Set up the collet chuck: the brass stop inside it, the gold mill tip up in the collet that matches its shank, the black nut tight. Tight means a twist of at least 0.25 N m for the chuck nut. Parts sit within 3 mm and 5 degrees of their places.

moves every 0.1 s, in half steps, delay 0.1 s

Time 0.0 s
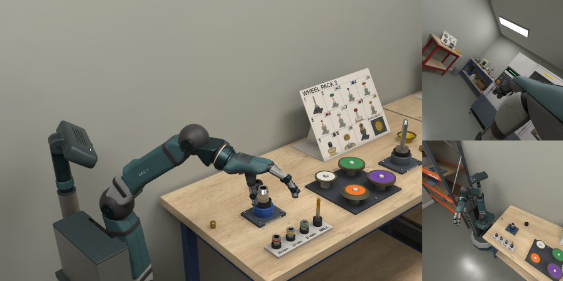C526 R530671518544588482578452459096t515488623i521606624m504606625e424699564

hold
R500496500
R500488500e500488500
R500478500e499476502
R500468500e497464500
R500458500e500460500
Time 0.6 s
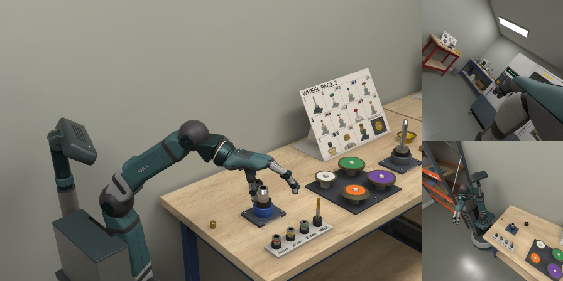C526 R530667518544588482578452459096t515488623i521606624m504606625e425697564

R500450500e507456497
R500448500e508456496
R500452500e504458498
R500458500e500458500
R500458500e500458500
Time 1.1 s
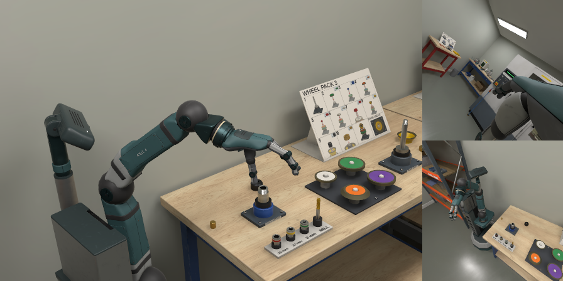C526 R530654518544588482578452459096t515488623i521606624m504606625e426686563

R500460500e499458502
R500460500e500458500
R500460500e499458502
R501458498e500458500
R500458500e500458500
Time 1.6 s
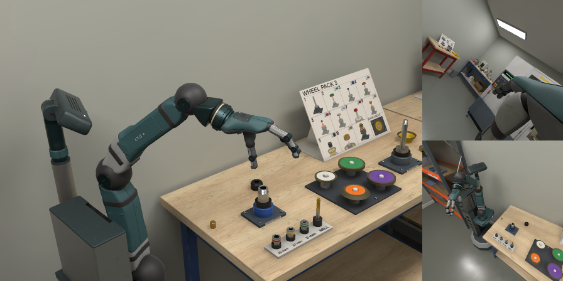C526 R530643518544588482578452459096t515488623i521606624m504606625e426675563

R500458500e500458500
R500458500e500458500
R500460500e500458500
R500460500e500458500
R500460500e500458500
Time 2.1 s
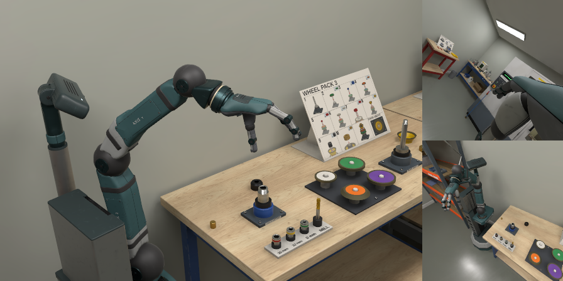C526 R530632518544588482578452459096t515488623i521606624m504606625e426664563

R500460500e500458500
R500460500e500458500
R500462500e496458502
R500472500e492460504
R500484500e493476503
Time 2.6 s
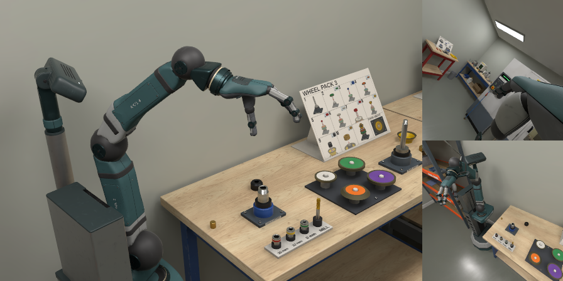C526 R530622518544588482578452459096t515488623i521606624m504606625e425653564

hold
hold
hold
B493500507
B480500522
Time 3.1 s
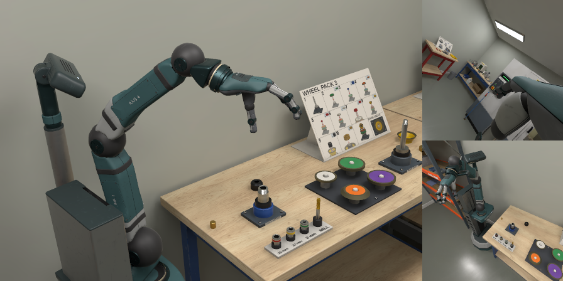C526 R530621518544588482578452459096t515488623i521606624m504606625e424650564

R497498498 B465499540
B453498555
B446497562
B446497561
B451497554
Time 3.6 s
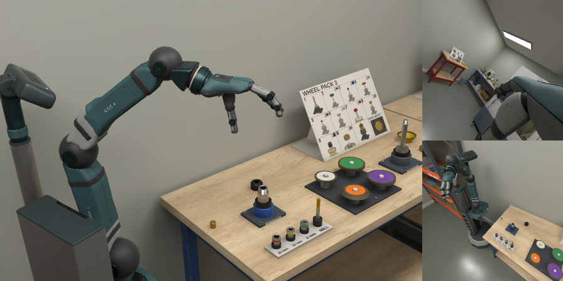C526 R518621520547588490584452473096t515488623i521606624m504606625e409650550

B462498541
B477499524
hold
R505500503
R502500501
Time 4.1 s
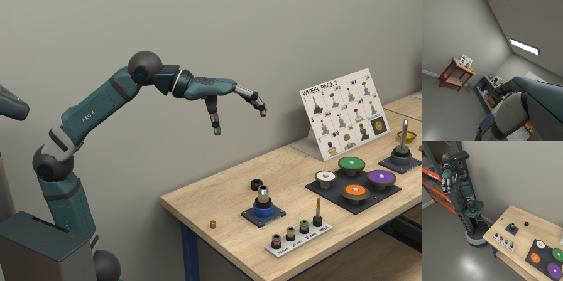C526 R511621520548588495586452482096t515488623i521606624m504606625e397650535

hold
hold
R502500501
hold
hold
hold
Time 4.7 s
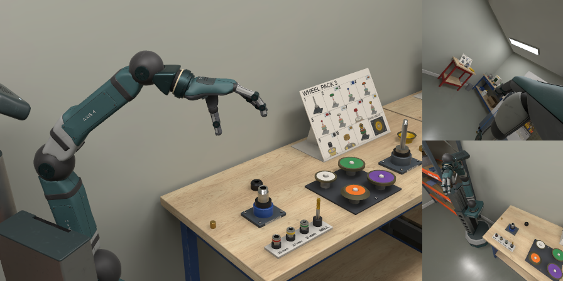C526 R511621520548588494586452482096t515488623i521606624m504606625e397650535

R516520519499494504500t500504501i500496501m500495500
R534540539501488508500t500512501i500488501m500488500
R545558554500482510500t500510501i500486501m500488500
R547566565500480510500t500512500i500489500m500488500
R541570574501480508500t500511500i500489500m500488500
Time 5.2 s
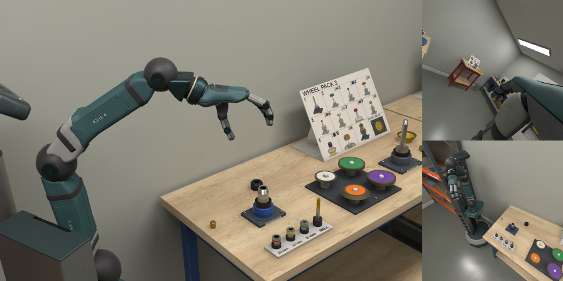C526 R518630528543590499590457490080t515499624i521592626m504594625e399649534

R537574578501480508500t500512500i500489500m500488500
R531576581500478510500t500512500i500489500m500488500
R525576582499478509500t500511500i500490500m500489500
R517576583499480509500t500509500i500495500m500495500
R509578583500480510500t500502500i500496500m500496500
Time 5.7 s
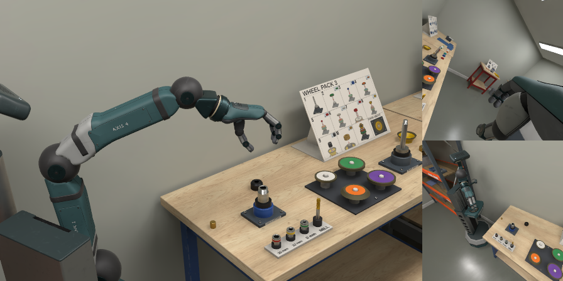C526 R526650548535594505593465508045t515516625i521576626m504576625e401649532

R503578586499480509500t500503500
R495578585499480509500t500505499i500494499m500497499
R488578582497480510500t500502500i500499500m500499500
R482580580497480510500i500501500
R474580580499480509500
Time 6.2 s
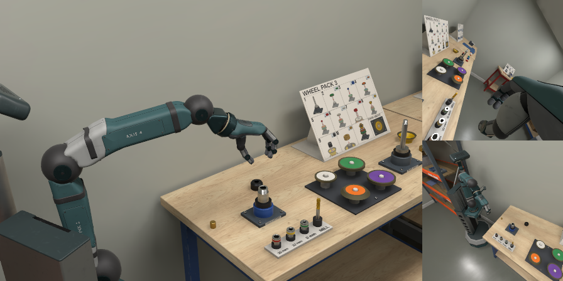C526 R525671569525597508593474525036t515521624i521572625m504573625e403649530

R467580577499480509500
R462578574496480509500
R459580571496480509500
R451580568496480509500
R446578565496480509500
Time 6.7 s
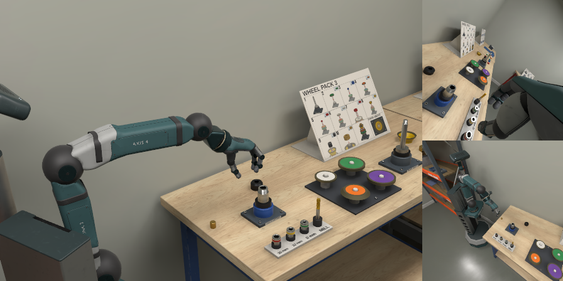C526 R516692587515598508589483543038t515520624i521573625m504573625e404648528

R444578561497480508500
R442580557497480508500
R438580552494480508500
R438582549494480508500
R442580542494484508500
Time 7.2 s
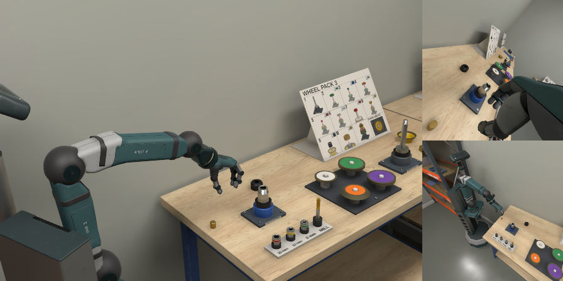C526 R501714601507600505580491559038t515520624i521573625m504573625e406648527

R450574535494486508500
R465564524494490508500
R480550515494494508500
R489528509
hold
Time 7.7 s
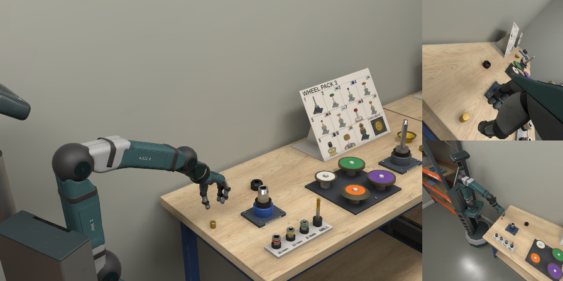C526 R491731607500600500575500567038t515520624i521573625m504573625e410648529

hold
hold
R497518505500498500500t500505500i500495500m500495500
R496538509
R496552512500496500500t500504499i500497499m500499499
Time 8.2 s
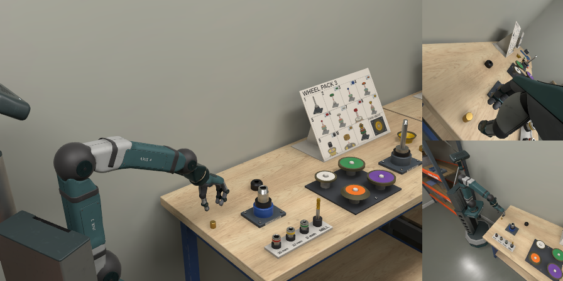C526 R491733608500600500574500567033t515523625i521571626m504571625e411648530

R495558514t501515496i500490497m500495498
R493558513500496500500t500505499i500496500m500498500
R495556511t501512497i500492498m500495499
R495546506t499493502i500504501m500501501
R498534503i500505501
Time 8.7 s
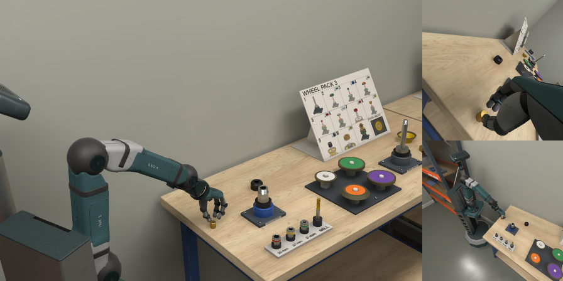C526 R490748611500600500572501569013t516535622i521562624m504566624e417648536

R499518502
Rt500496501
hold
hold
Rt500506500i500496500m500495500
hold
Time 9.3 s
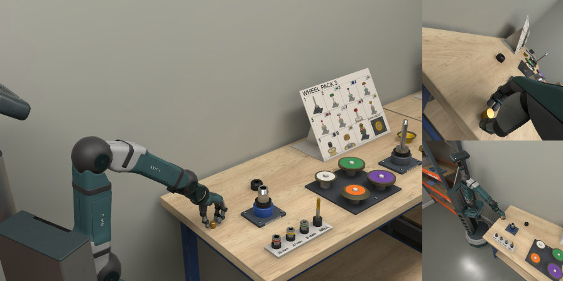C526 R489751611500600500572500569027t515526625i521568625m504567625e419648538

Rt500506500i500496500m500495500
Rt500505500i500496500m500495500
Rt500505500i500496500m500495500
Rt500500499i500496500m500500499
Rt500503499i500499500m500499499
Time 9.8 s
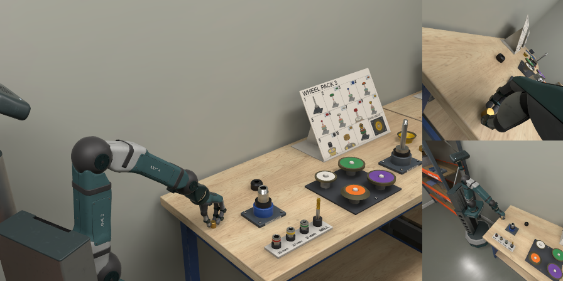C526 R489751611500600500572500569014t515532625i521561625m504561626e419648538

Rt501508498i500497499m500497499
Rt501513497i500495498m500495499
Rt501511497m500496499
R504490501
R509472504
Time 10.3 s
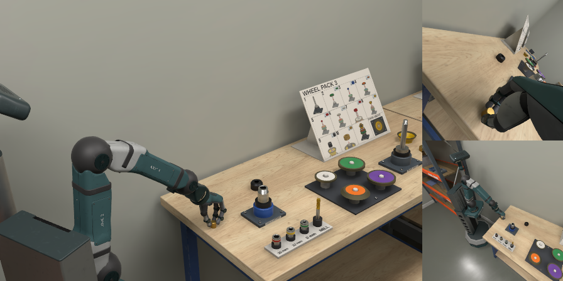C526 R489751611500600500572500569012t515534624i522561625m504561626e419648538

R521452508500502500500m501495498
R538440512500504500500
R554436517500506500500
R566436521500508500500
R574438524500508500500t500511497i499494498
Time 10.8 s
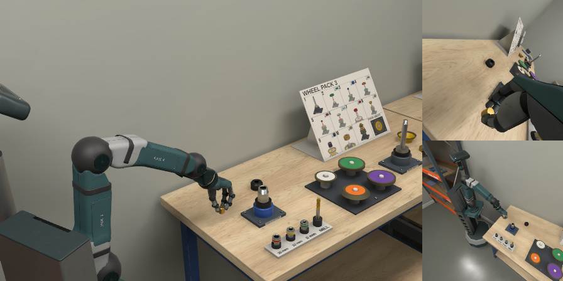C526 R499738615500600500574500567012t516534624i522561625m504561626e420648538

R579440524501506498500t500512496i499493497m500494497
R581444524501506498500t500513496
R583448525500506500500i499493498
R581456524500506500500m500494498
R575466522501506498500
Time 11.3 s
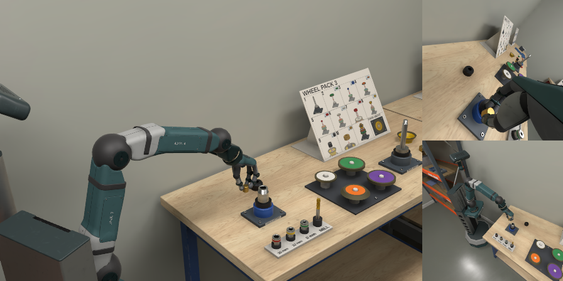C526 R520723622499600499578501562012t515534624i521560625m504561625e430651546

R563482518
R547500514501502498500
R529508508501502498500
hold
R503500500
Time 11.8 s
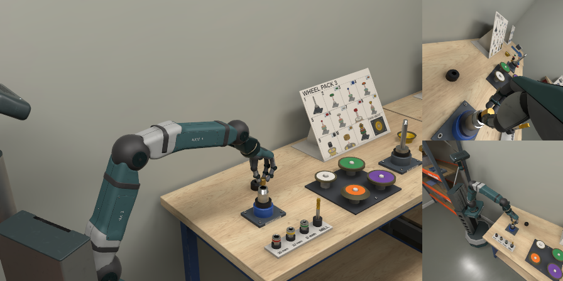C526 R532720626500600500580500560012t515534624i521560625m504561625e441655553

hold
hold
R498502499
R498506499498498499500
R500510500497496498500
R499512502497496498500
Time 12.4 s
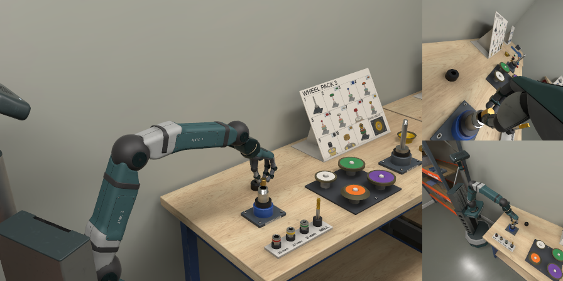C526 R532721625500600500580500560012t515534624i521560625m504561625e441655553

R497512500
R498510499
R500510500500500500500
R500510500
R500510500
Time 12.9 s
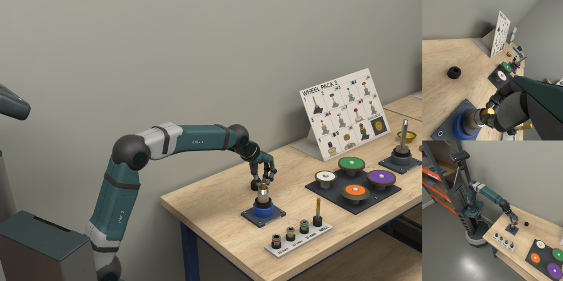C526 R532724625501600499579500562012t515534624i521560625m504561625e441655553

R500506500
hold
R500500500
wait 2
Rt500507498i500496499m500497499
R500498500t500501500i500499500m500499500
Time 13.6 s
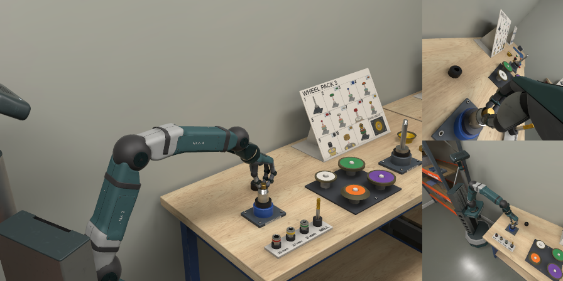C526 R532726625501600499579500562012t515534624i521560625m504561625e442655554

R500496500t500498500i500502500m500502500
R500494500t500496500i500504500m500504500
R501484498500502500500t500491500i500510500m500509500
R502472494t500484499i500515500m500515499
R511472478502506501500t500487500i500511500
